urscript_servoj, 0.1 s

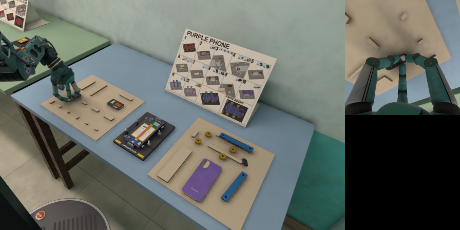R joints -83 26 56 -37 -98 -66, 191 395 18, 0 1 -100, -86 51 0, 16, tips 0 -17 152, 14 8 151, -14 8 152. Torso joints 805. Base. Camera 354 -531 719, 25 69 -68, 96 -29 6
servoj([-1.4565, 0.4455, 0.9781, -0.6383, -1.7101, -1.1493])
rq_move(227)
set_thumb([0.000, -0.017, 0.152])
set_index([0.014, 0.008, 0.151])
set_middle([-0.014, 0.008, 0.152])
set_torso([0.805])
set_base([0.000, 0.000, 0.0000])

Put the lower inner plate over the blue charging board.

servoj([-1.4314, 0.4164, 1.1515, -0.6124, -1.7875, -1.1079])
rq_move(253)
set_thumb([0.000, -0.015, 0.151])
set_index([0.011, 0.006, 0.150])
set_middle([-0.011, 0.006, 0.150])
set_base([0.000, 0.000, 0.0002])
